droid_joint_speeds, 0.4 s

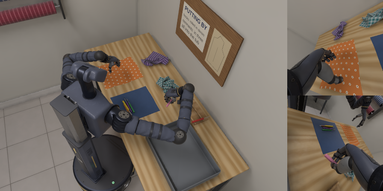R joints 69 65 -58 95 117 -90 -72, 471 -298 118, 5 1 -100, -22 98 -1, 7, tips 16 37 123, 21 60 125, 4 58 125, -13 55 121, -27 56 109. L joints 61 55 -45 137 56 -103 64, 444 205 145, 0 0 -100, -100 0 0, 70, tips 15 -4 125, 21 -89 125, 4 -89 125, -12 -90 122, -28 -92 108. Torso joints 570. Base. Camera -387 -736 1414, 48 38 -79, 63 -78 1

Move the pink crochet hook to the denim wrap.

[0.06, -0.20, -0.12, 0.33, 0.07, -0.07, -0.06, 1.00, -0.003, -0.001, 0.002, 0.000, 0.000, 0.000, 0.001, -0.003, -0.002, 0.000, 0.000, 0.000, 0.000, 0.000, 0.000, 0.01, 0.00, 0.00, 0.00, 0.01, -0.01, 0.00, 0.27, 0.000, 0.000, 0.000, 0.000, 0.000, 0.000, 0.000, 0.000, 0.000, 0.000, 0.000, 0.000, 0.000, 0.000, 0.000, -0.003, 0.000, 0.000, 0.000]
